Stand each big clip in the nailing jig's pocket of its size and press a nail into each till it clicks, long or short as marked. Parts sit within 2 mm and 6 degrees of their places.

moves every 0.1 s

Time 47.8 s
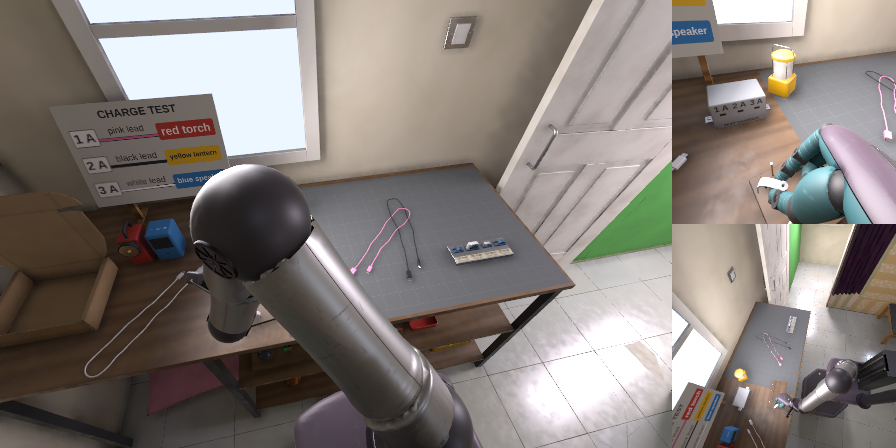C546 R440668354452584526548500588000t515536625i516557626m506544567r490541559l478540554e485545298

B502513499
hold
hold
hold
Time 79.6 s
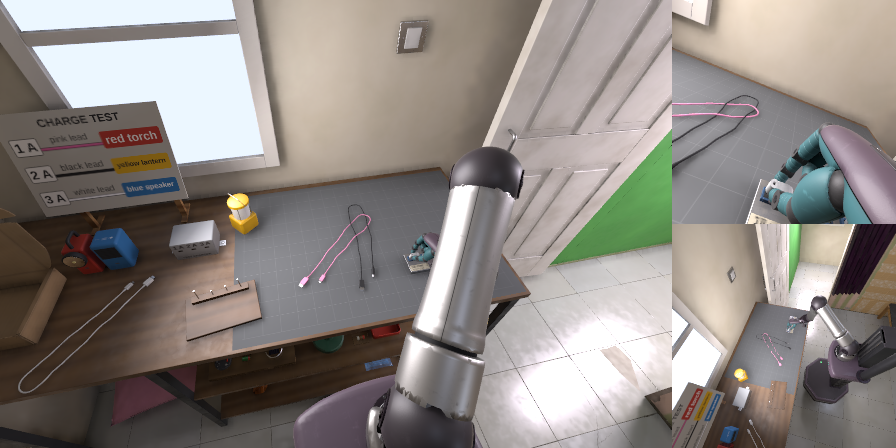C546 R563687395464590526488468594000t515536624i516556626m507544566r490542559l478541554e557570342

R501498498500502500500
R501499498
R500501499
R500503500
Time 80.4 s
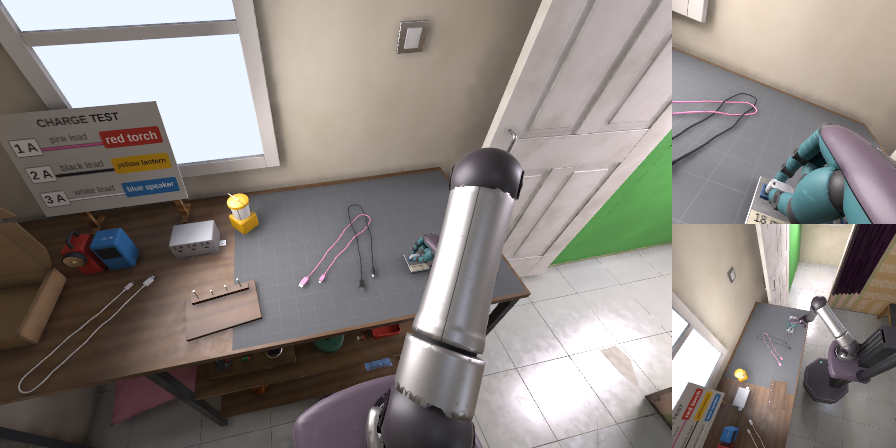C546 R563688395464590526490468594000t515536624i516556626m507544566r490542559l478541554e557571342

R501501498
R501502498499500499500
R500501499496500499500
R498501502490500497500
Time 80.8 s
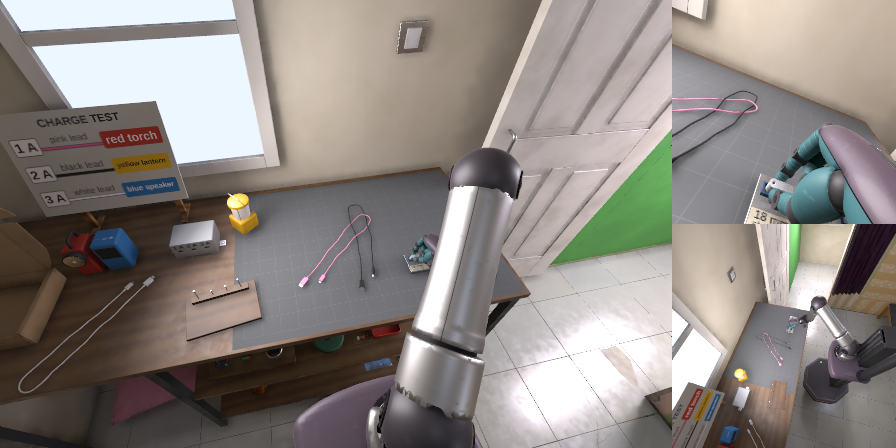C546 R564689395465590524490471595000t515537624i516556626m507544566r490542559l478541554e557571342

R498501504484500495500
R497501506480500494500
R498500506480500494500t499505499i501493498
R499499504486500495500
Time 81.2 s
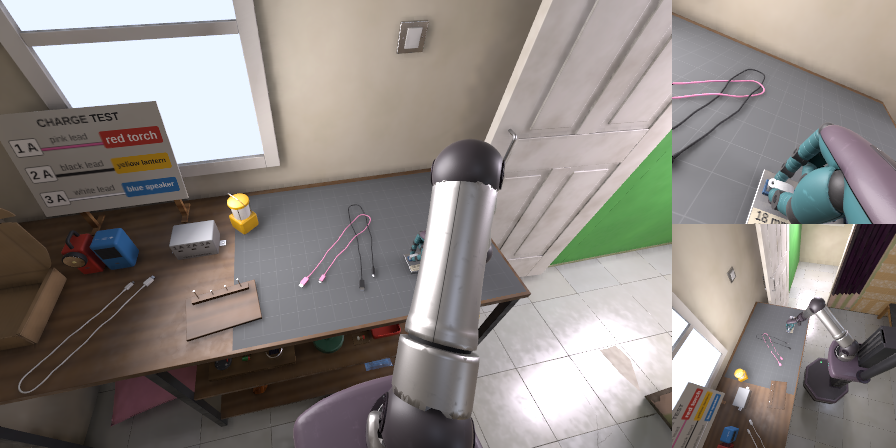C546 R563690396470595503488493599000t515536624i516556626m507544566r490542559l478541554e550568342

hold
hold
hold
hold
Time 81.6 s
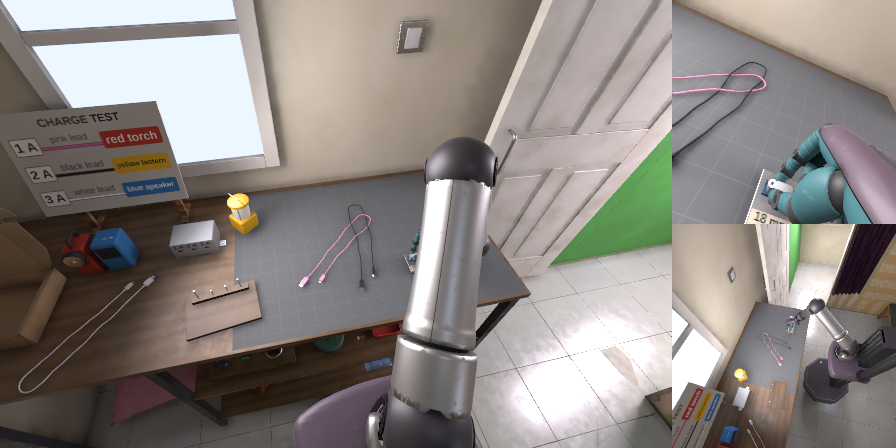C546 R563689396472596500488497599000t515536625i516556626m507544566r490542559l478541554e547567342

R500497499
R500495499
R500493499
R500493499
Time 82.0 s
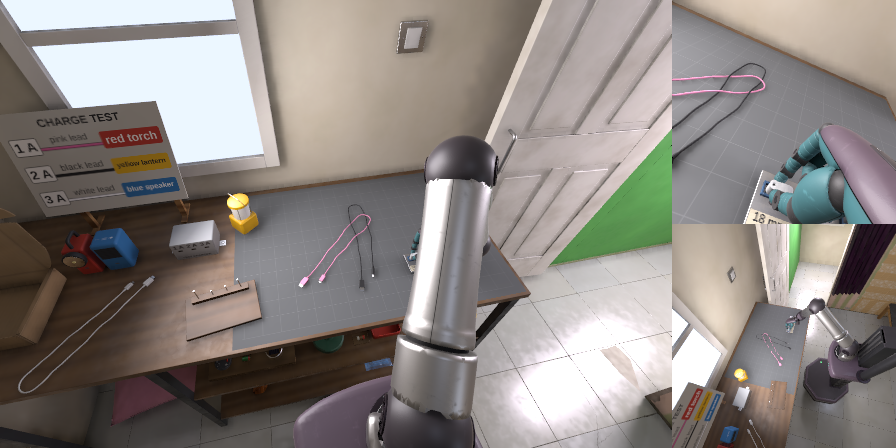C546 R563688396472596500489497599000t514536625i516556626m507544566r490542559l478541554e546566342

hold
R499497499
Rt502506498
hold
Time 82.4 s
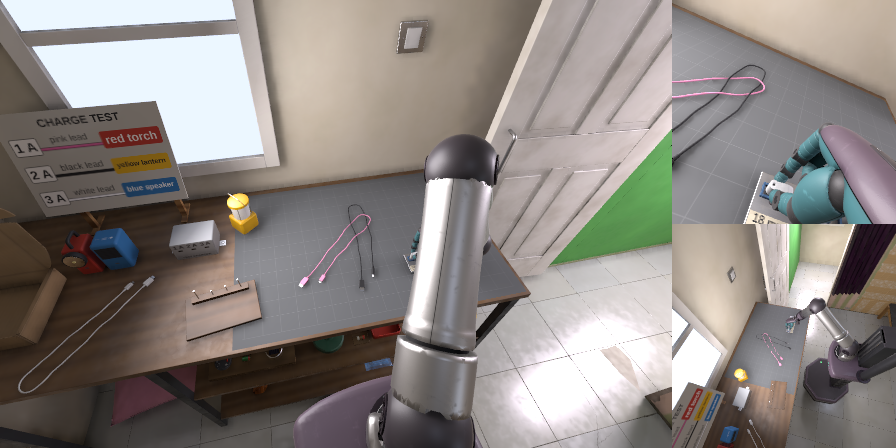C546 R563687396472596500488497599000t514536624i516556626m507544566r490542559l478541554e546565341

hold
R500499497507501503500
R501499495515502506500
R503500492520503509500
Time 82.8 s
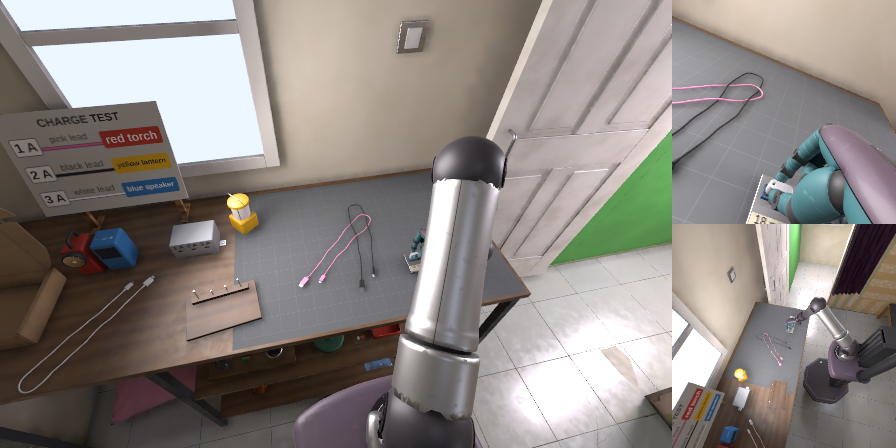C546 R563687396468594509490487599000t515536624i516556626m507544566r490542559l478541554e549565341

R503499493521503509500
R502500495515502506500
hold
hold
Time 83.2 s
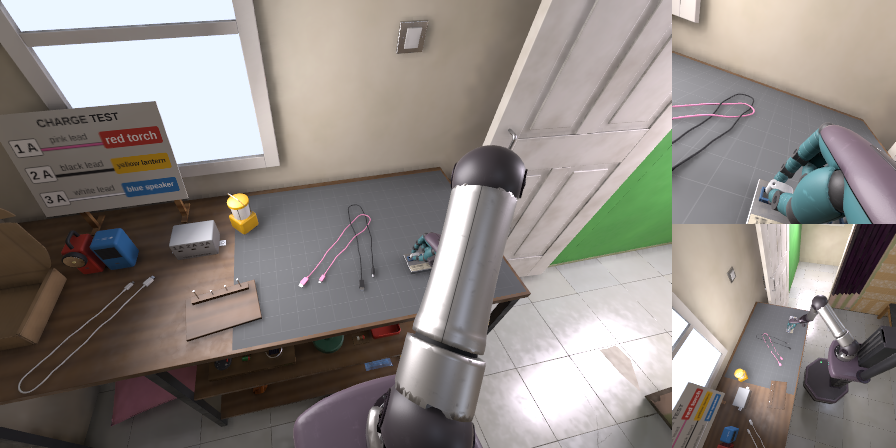C546 R563687395463589525493470595000t515536624i516556626m507544566r490542559l478541554e557569341

R499499499501500501500
hold
R500499499
hold
hold
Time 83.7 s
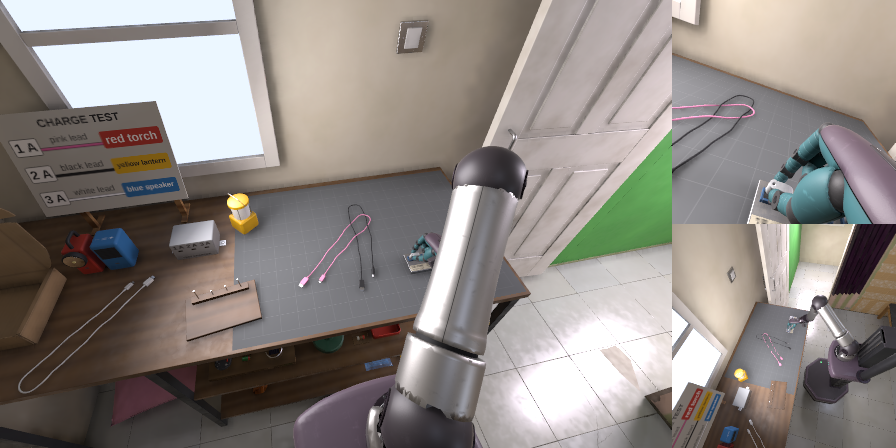C546 R563687395462589526494470595000t515536624i516556626m507544566r490542559l478541554e558570341

R500501499500499499500
R500502499501498499500
R500503499
R500502499
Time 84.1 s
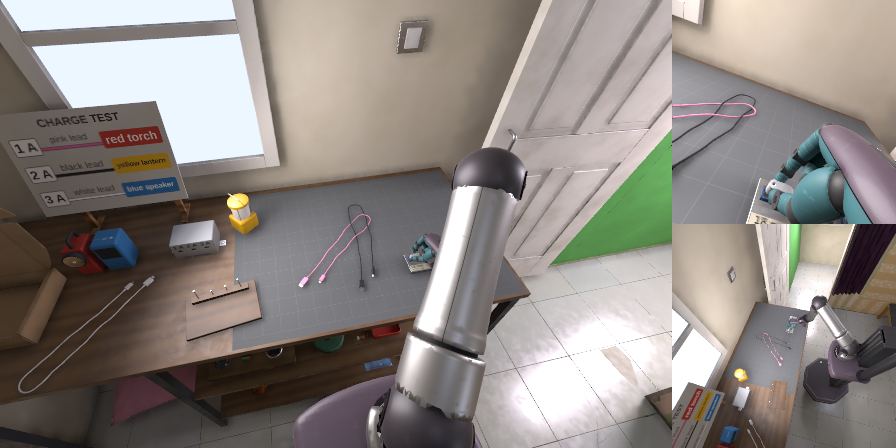C546 R563688395462589526492469595000t515536624i516556626m507544566r490542559l478541554e558570341

R500502499
hold
R500502498
R501502497
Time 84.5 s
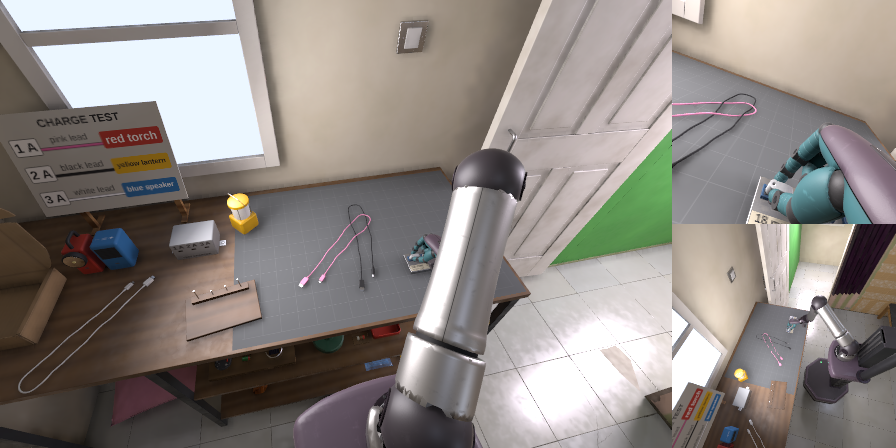C546 R563688395462589526492469595000t515536624i516556626m507544566r490542559l478541554e558571341

R501502498498500500500
R500501499496500499500
R498500502490500497500
R497500504484500495500
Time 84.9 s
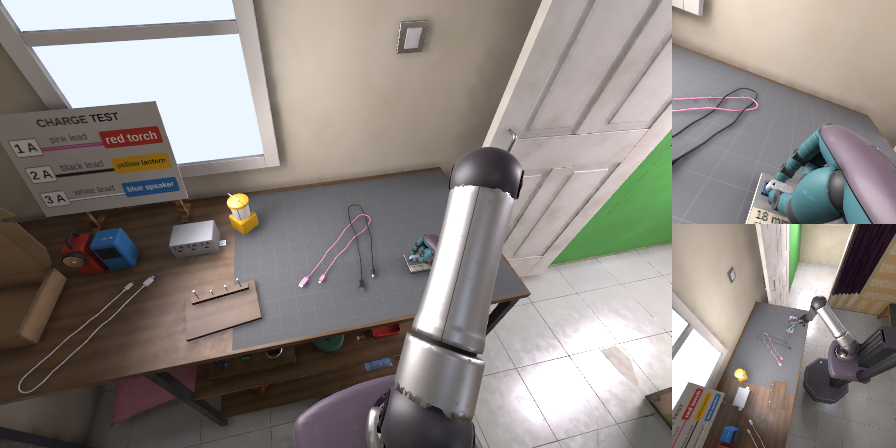C546 R563689395464591519491476597000t515536624i516556626m507544566r490542559l478541554e557571342

R497500506480500494500
R498500506480500494500
R499500504485500495500
R500499502
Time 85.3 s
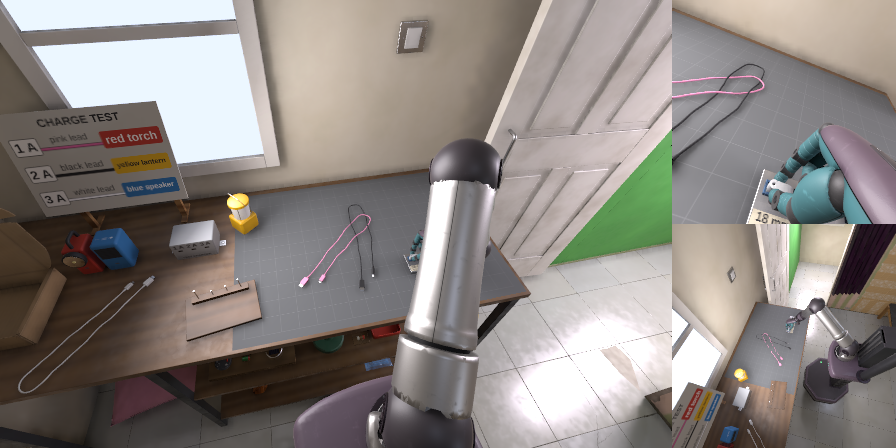C546 R563690396469595500490497599000t515536624i516556626m507544566r490542559l478541554e549567342

hold
hold
hold
Rt500503499i500497499
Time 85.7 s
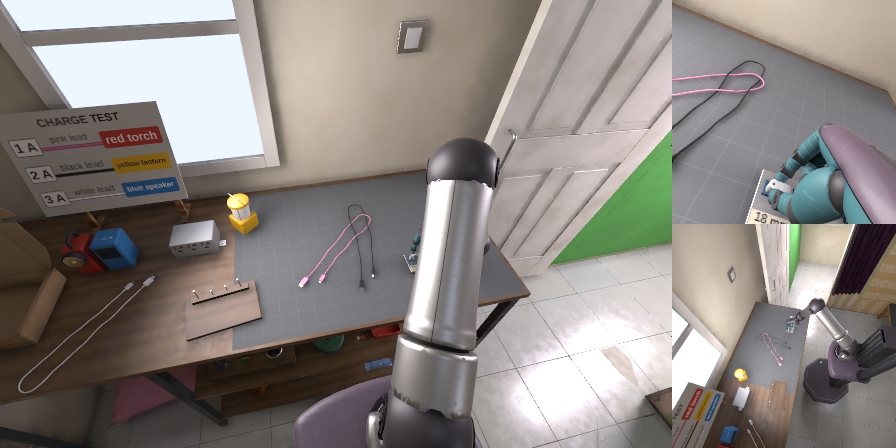C546 R563690396470595498490499600000t515536624i516556626m507544566r490542559l478541554e547567342

Rt500501500i500499500
Rt500498500i500502500
Rt500496500i499504500
Rt500493500i499508499m500500502r500500502l500499501
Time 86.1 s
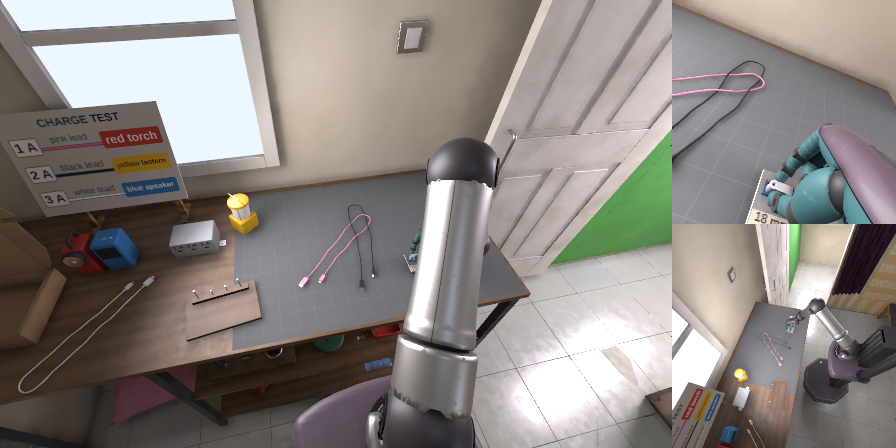C546 R563690396470595498490499600003t515533624i516559626m507544566r490542559l478541554e547567342

Rt500495500m500501503l500498503
Rt500498500i499504500m500501504l500499504
Ri500501500m499501503r500500502l501499504
R500497499
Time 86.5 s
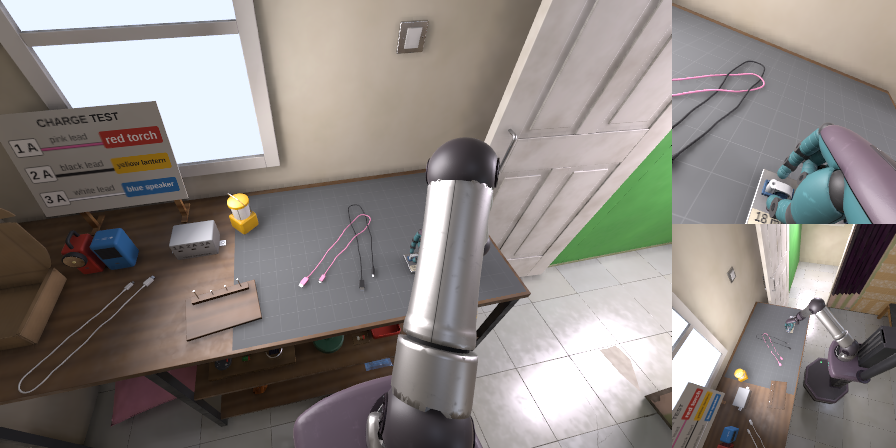C546 R563690396470595498490499600010t515529624i515565625m506545570r490541562l479539558e547567342

R500493499m500500502r500500502
R500487499m500500502r500500502l500500501
R499481499r500500502
R499473499t500503500i500498500m500499502r500499503
